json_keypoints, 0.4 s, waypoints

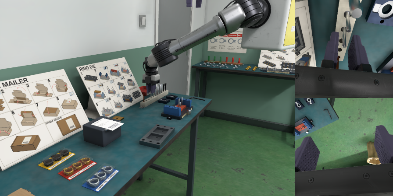R 598 -170 1393, 0 0 -100, 0 -100 0, 94. L 571 259 877, -1 0 -100, -96 -29 1, 20. Base. Camera -418 1217 1271, 69 -65 -31, -68 -73 0
{"right": {"points": [597.6, -169.8, 1513.4, 597.6, -112.9, 1393.3, 597.6, -226.9, 1393.4]}, "left": {"points": [571.7, 259.0, 996.9, 551.9, 253.5, 877.0, 589.9, 264.9, 876.8]}, "base": [0.0, 0.0, 0.000]}

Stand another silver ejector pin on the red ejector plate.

{"right": {"points": [597.7, -169.7, 1513.5, 597.7, -112.7, 1393.5, 597.7, -226.7, 1393.5]}, "left": {"points": [570.6, 258.7, 989.6, 561.4, 256.2, 869.6, 580.5, 261.9, 869.6]}, "base": [-0.1, 0.4, 0.001]}
